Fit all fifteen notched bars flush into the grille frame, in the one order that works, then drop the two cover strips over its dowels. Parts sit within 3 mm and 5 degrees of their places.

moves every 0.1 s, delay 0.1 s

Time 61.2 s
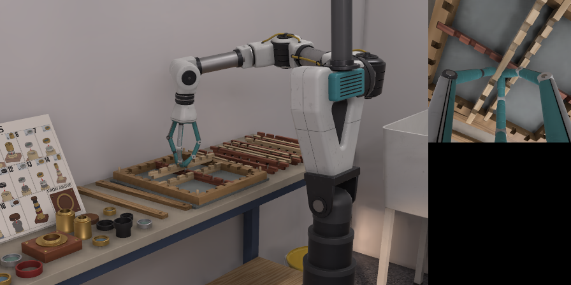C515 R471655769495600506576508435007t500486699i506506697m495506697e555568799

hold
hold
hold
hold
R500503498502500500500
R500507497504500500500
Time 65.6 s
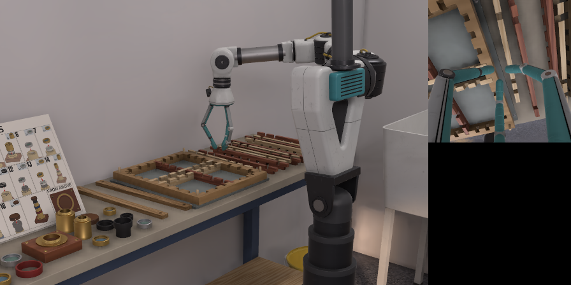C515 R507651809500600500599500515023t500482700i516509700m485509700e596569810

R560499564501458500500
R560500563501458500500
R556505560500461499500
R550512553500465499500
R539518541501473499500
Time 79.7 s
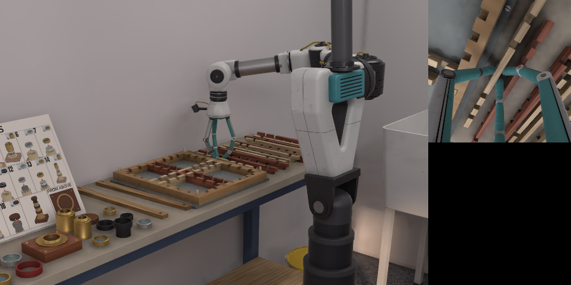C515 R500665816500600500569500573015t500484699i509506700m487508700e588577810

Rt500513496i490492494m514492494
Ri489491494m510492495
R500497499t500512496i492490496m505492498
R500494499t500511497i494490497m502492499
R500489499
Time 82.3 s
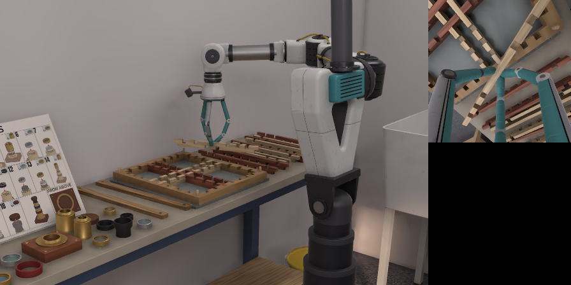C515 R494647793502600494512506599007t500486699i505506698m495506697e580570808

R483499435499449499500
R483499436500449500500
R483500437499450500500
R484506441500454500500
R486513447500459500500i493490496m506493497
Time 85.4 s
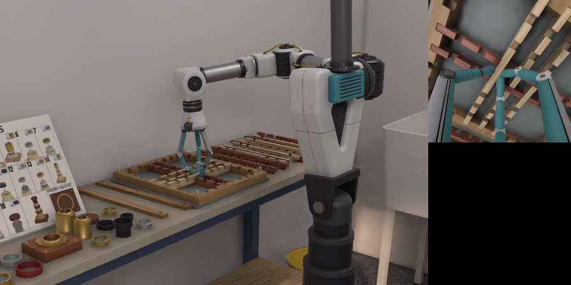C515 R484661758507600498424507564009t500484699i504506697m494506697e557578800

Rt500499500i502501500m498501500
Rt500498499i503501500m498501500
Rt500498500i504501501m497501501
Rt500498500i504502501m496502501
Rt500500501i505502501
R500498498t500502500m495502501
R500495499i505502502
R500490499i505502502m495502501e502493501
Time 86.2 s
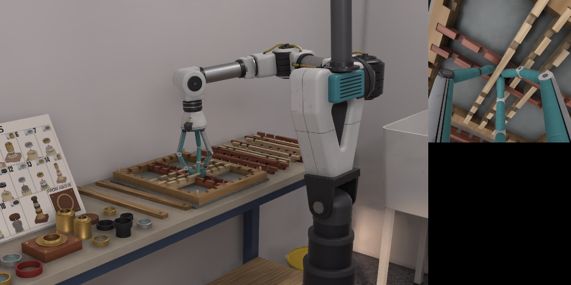C515 R484661758507600498424507564013t500483699i507507697m491507697e557578800

R500483499500500502500i505501502
R503477501501501503500i503501501
R507473507502503504500i504501500m498500501
R516476519502508504500t500499500i503501500m498500501
R525484534502515504500i503500500m498500501
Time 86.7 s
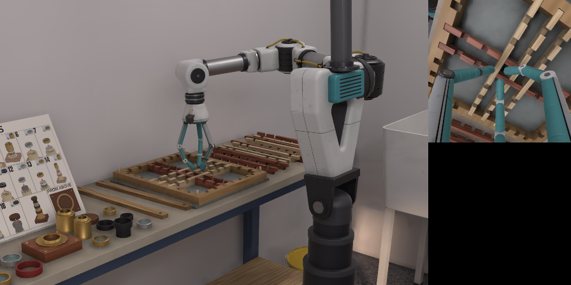C515 R486652761503600500426502568021t500482699i514509699m486509699e561573802

R536491549501521504500m498500501
R544496562501527503500
R550498570501530501500e574500518
R553499574500532500500i501500501e573500513
R553499575500532499500e572500509
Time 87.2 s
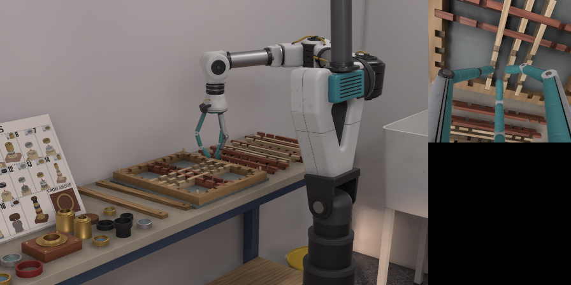C515 R503651787500600500456500590023t500482699i516509699m485509700e586572810

R553499575500532500500e567501504
R553498575501532500500
R553498576501532500500
R554499575501532499500
R554499576500533499500
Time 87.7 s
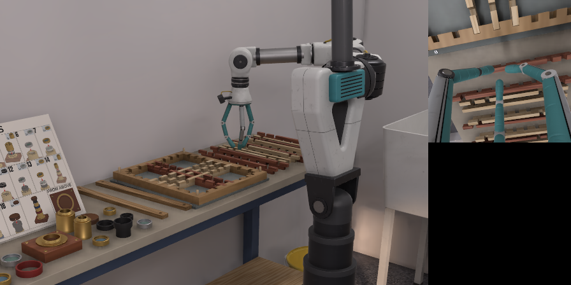C515 R522651813499600500493500600023t500482699i516509700m485509700e611573810

R553499576500533499500
R553498576500533500500
R554498575501532500500
R554498575501532500500e522500495
R552502572501531500500e514501497
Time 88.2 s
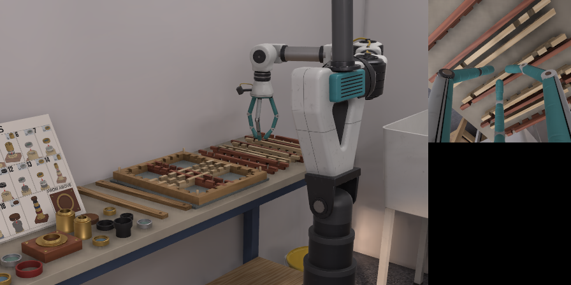C515 R542651843500600499536501593023t500482699i516509700m485509700e624575808

R547508567501528500500e506503499
R539515555501524500500e501506500
R529519541501518499500
R519517525501511499500
R510511512
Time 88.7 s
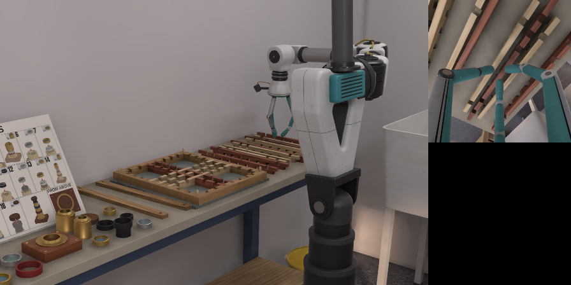C515 R557657865500600499563501578023t500482699i516509700m485509700e626576807

R504505504501502500500
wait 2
R500498498
hold
R500501498
R500506498501500500500
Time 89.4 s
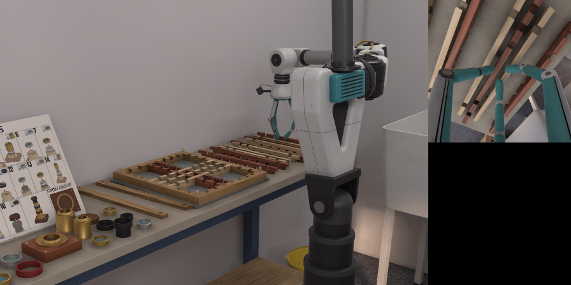C515 R558658866500600500564500576023t500482699i516509700m485509700e626576807

R500510498
R499512498
R499511498
R499509498
R500507498
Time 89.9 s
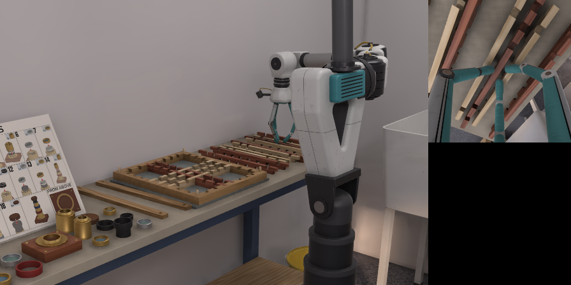C515 R558663866500600500564500576023t500482699i516509700m485508700e625578808

hold
R500502499m499501500
R500500499m500501500
hold
hold
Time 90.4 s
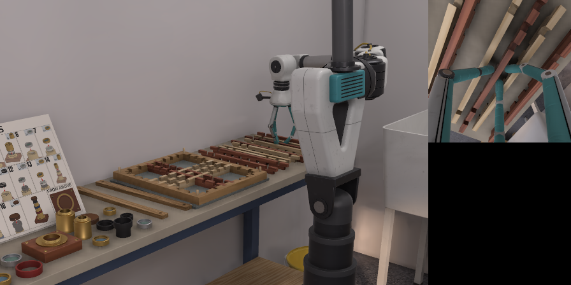C515 R558665866500600500564500576024t500482699i516509700m484509700e625578808

Rt500504500i495497500m504497500
hold
Rt500504500i495497500m504497500
Rt500499500i494497500m505497500
Rm501500500
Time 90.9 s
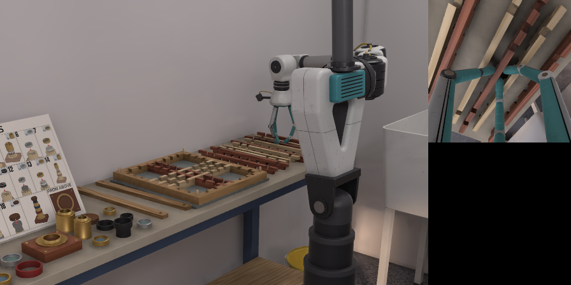C515 R558664866500600500564500576015t500484700i511507700m489507700e625578808

Ri494496499
Rt500502499i498498499m502499499
Rt500507498i494495497m508495497
Rt500511496i490493495m513492495
Rt500513496i487491494m512492495
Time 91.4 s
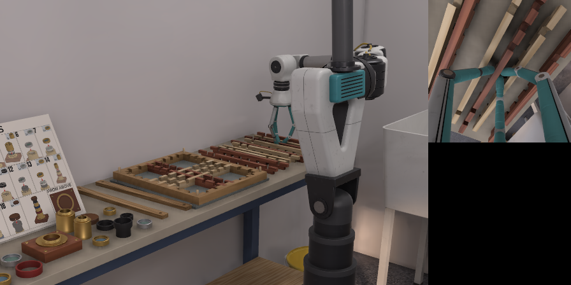C515 R558665866500600500564500576007t500484699i505505699m495505698e625578808

R500496498t500512496i488491494m511492495
R500494498
R500488498t500511497
R500482498
R500476498
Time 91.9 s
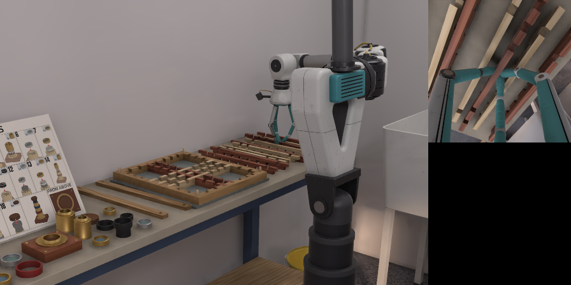C515 R558661866500600501564500576006t500484699i504504699m495505698e626578807

R500471498
R500470498
R500471498
R501478498
R501485499
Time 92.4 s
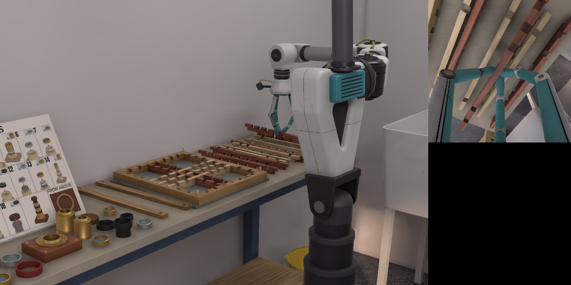C515 R558652866500600501564500577006t500484699i504504699m495505698e626575807

hold
hold
hold
hold
R495492493499500499500
R489487486
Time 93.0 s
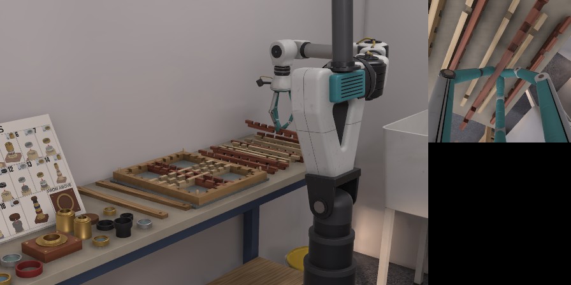C515 R558651866500600500564500576006t500484699i504504699m495505698e626574807

R477485472498500499500
R466487459498500498500e487494503
R454491446
R446495437498500498500i490491495m510492495
R442497431
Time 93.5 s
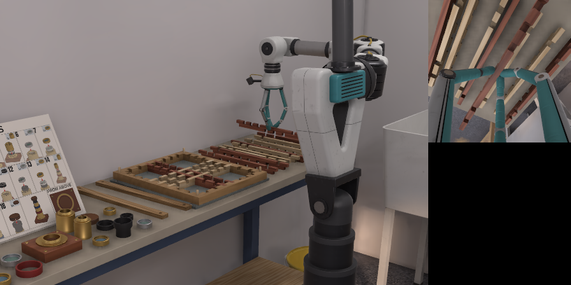C515 R543646849502600498564500576006t500484699i504504699m495504698e621572808

R441498428
R441499428e465498505
R440498428e461496504
R440498428i489492495
R440498427
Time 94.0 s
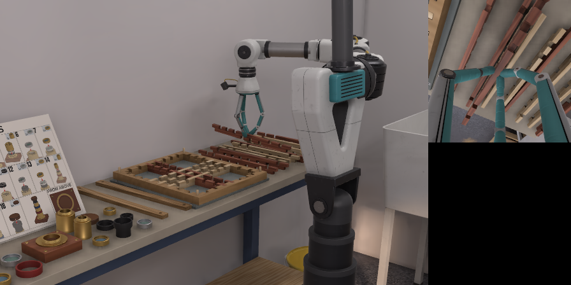C515 R522646824503600498564500576006t500484699i504504699m495504698e607571810

R440499427
R440499428
R441499428e439498494
R442500429
R445505433
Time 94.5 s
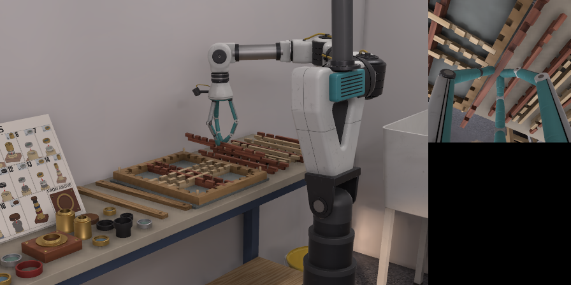C515 R496647794503600497564500576006t500484699i504504699m495504698e584570809

R451512440
R462518453
R474520467
R486515481
hold
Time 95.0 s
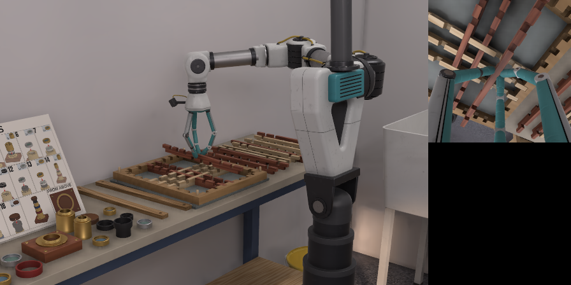C515 R484653779503600497565500576006t500484699i504504699m495504698e567573804

hold
R500499498
hold
hold
R500499499498499499500
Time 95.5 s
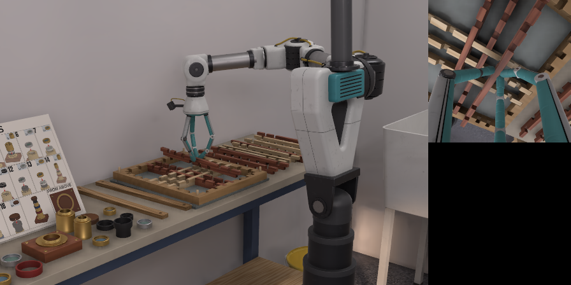C515 R483654778503600497565500576006t500484699i504504699m495504698e566574804

R500500499497499497500
R500502500
R500505499
R500508499
R501510498
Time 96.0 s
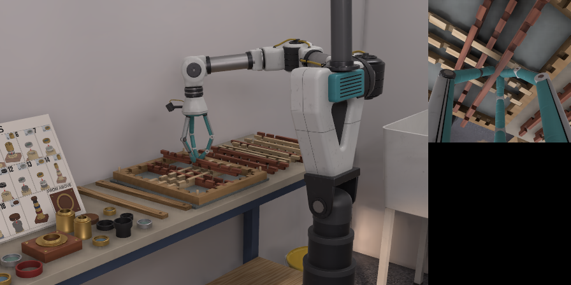C515 R483655778505600494564501577006t500484699i504504699m495504698e565575804

R500511499
R500510499
R500508499
R500507498
R500505498
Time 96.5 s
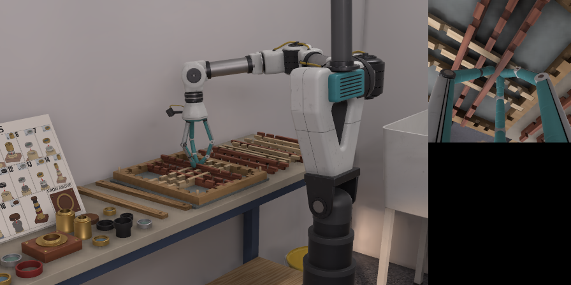C515 R483660778505600494564501577006t500484699i504505699m495504698e565577804

R500504498
hold
hold
hold
R500499499
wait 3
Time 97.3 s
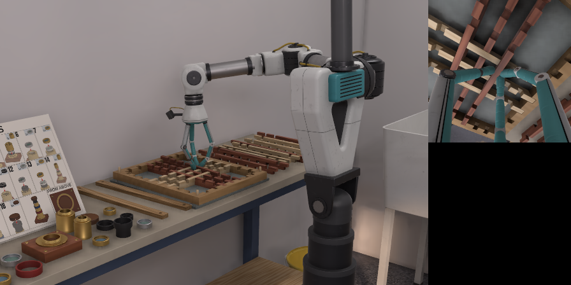C515 R483661778505600494564501577006t500484699i504504699m495504698e565578804

hold
hold
R501499499
hold
hold
R500499499
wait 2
Rt500506498i495496497m505496498
Rt500501500i500500501m501500500
Rt500499500i501500500m499500500
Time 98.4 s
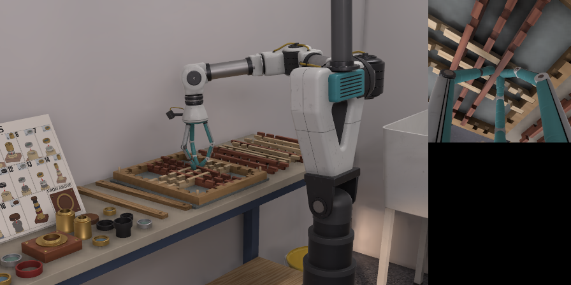C515 R483661779505600494564501577007t500484699i504505698m495505698e565578804

Rt500499500i502501500m499501500
Rt500498500i503501500m499501500
Rt500498500i504501500m498501500
Rt500497500i505502501
Rt500499500i505502501
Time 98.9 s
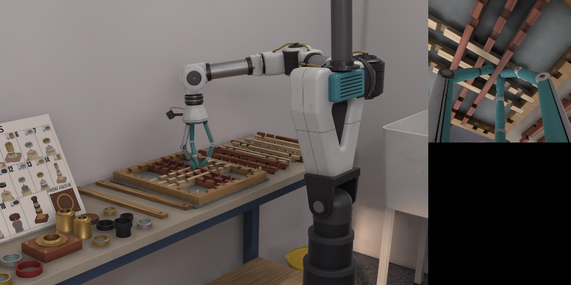C515 R483661779505600494564501577012t500480700i505506698m492506698e565578804

Rt500501500i506502501
Rt500504499i506503501
R500498499t500503500i506503502
R500495499i506502502
R500490499i506502502
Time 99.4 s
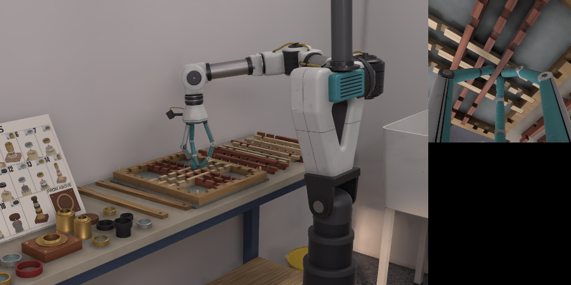C515 R483660778505600494564501577013t500483699i507507698m491507698e565578804

R500483499502500501500i506502502
R503478500503500502500
R508474504504500503500i503501500m495502500
R518476514503500504500t500499500m494502501e526485509
R530484527503500504500
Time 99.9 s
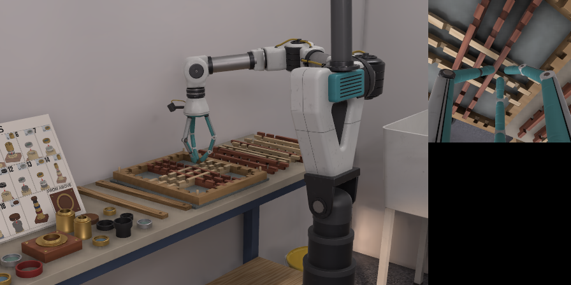C515 R486652781502600498564500577021t500482700i514509699m487508699e569573805

R543492540503500503500i501500500m497501501
R553496550
R559498556i501500500
R562498559500501500500
R563499560
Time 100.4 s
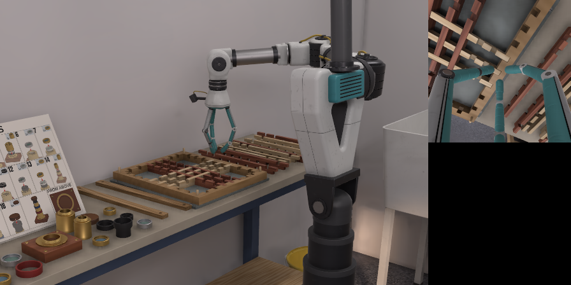C515 R506651802499600500564500577023t500482700i515509700m485509700e592572810

R563499560e564501500
R560502558
R556509554
R547516544
R535521532
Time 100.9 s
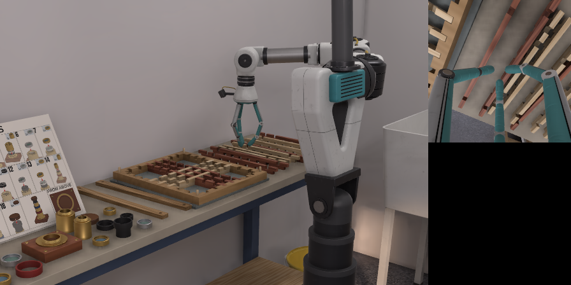C515 R528654823499600499564501576023t500482700i516509700m485509700e615574810

R522517520
R511511509
hold
hold
R500499499
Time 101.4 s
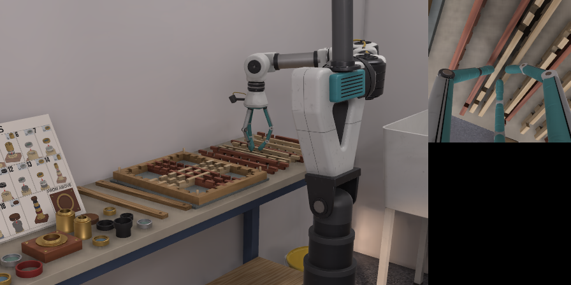C515 R532658827500600500564500576023t500482700i516509700m485509700e619575809

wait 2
R500504500
R501509501
R501512501
R501512500
R500510498
R499509497
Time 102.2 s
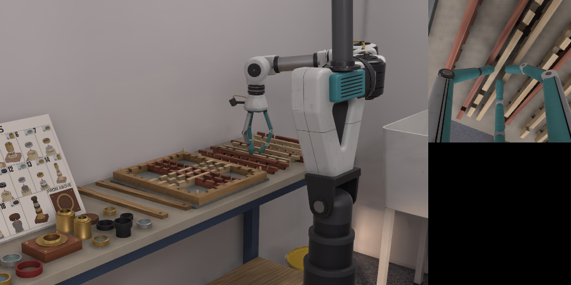C515 R532662828500600500564500576023t500482700i515509699m485508699e619577809

R499509497
R500509498t500502500i499501501m502501501
Rt500504500i498501501m504501501
Rt500504501i498502502m505502501
Rt500499500i496498500m500501500
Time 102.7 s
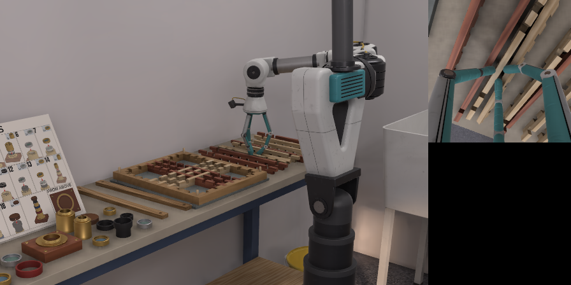C515 R532664827500600500564500576018t500485699i514508699m487508700e618578809

Rm499500500
Ri496497500
Ri496497500
Ri499499500m501499500
Rt500505499i496497498m507496498
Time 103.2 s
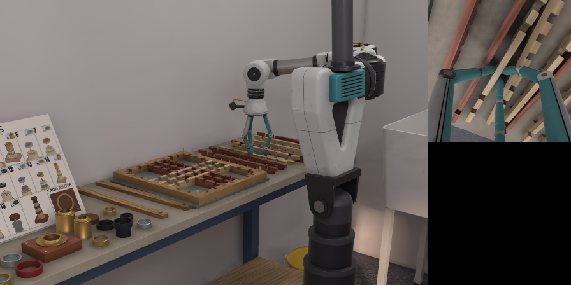C515 R532665827500600500565500576016t500483699i509506700m487508700e619578809

Rt500510497i491494496m512493496
Rt500512496i488492494m513492494
R500496499i491492495m507493496
R500492499t500513496i492491496m505493497
R500485499t500511497i493491497m504492498
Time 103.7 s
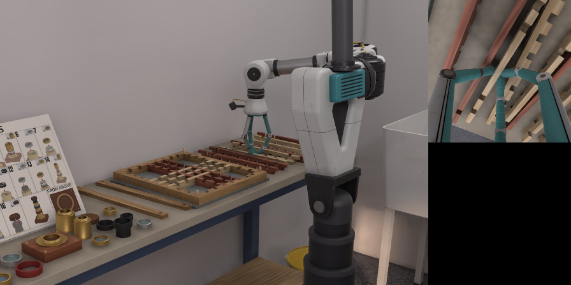C515 R532664827500600500564500576007t500485699i505505698m495505697e619577809

R500479498i491492496m508493497
R500473498
R500470498
R500471499
R500474499
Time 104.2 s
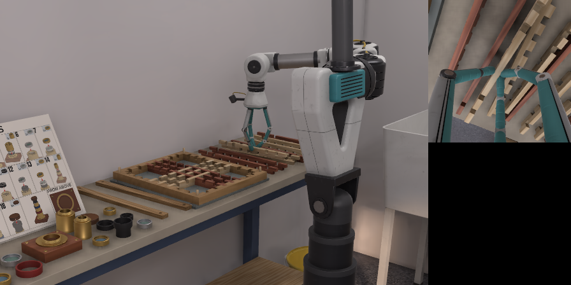C515 R532655827500600500564500576007t500485699i504505698m495505698e619575809

R500482499
hold
hold
hold
R500498498
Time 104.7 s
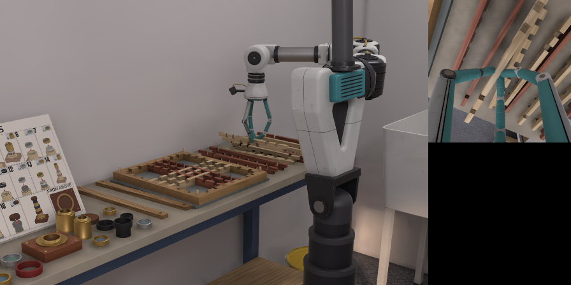C515 R532651827500600500564500576007t500485699i504505698m495505698e619574809

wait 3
R495493495500504500500
R488487489500509501500e494493501
R473485478499518502500
R460487467499526503500
R446491457499535504500
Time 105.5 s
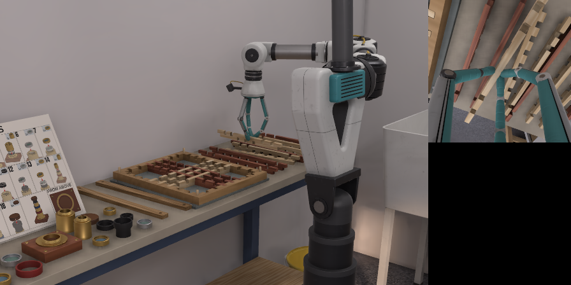C515 R524647821498600499578502563007t500485699i504505698m495505698e615572810

R437495449500542504500
R431497444500546503500
R429498442500548502500e432495499
R427499442500548501500e424493494
R427499442500549501500
